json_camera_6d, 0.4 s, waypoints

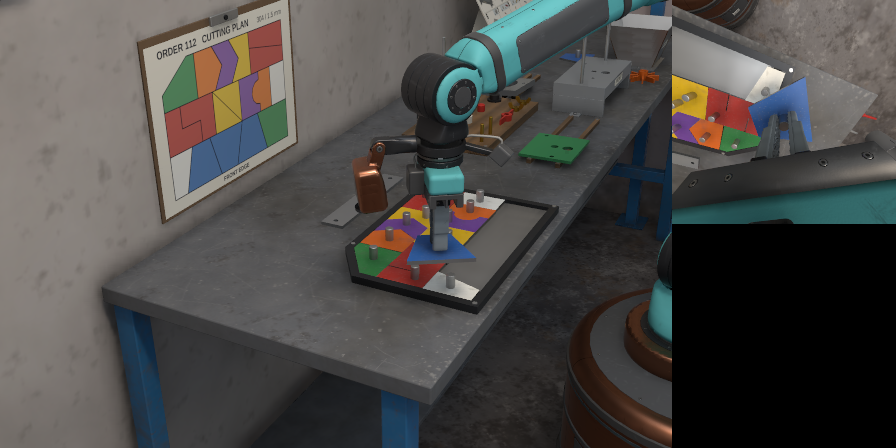R 148 21 1251, 4 90 44, 7 44 -90, 13. Base. Camera 1465, -4 -90 -44
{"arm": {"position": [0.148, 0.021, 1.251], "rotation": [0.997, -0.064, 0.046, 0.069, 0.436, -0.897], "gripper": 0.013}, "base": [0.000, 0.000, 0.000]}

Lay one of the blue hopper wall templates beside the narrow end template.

{"arm": {"position": [0.195, 0.004, 1.310], "rotation": [0.688, -0.342, 0.640, 0.725, 0.277, -0.630], "gripper": 0.000}, "base": [0.000, 0.000, 0.000]}
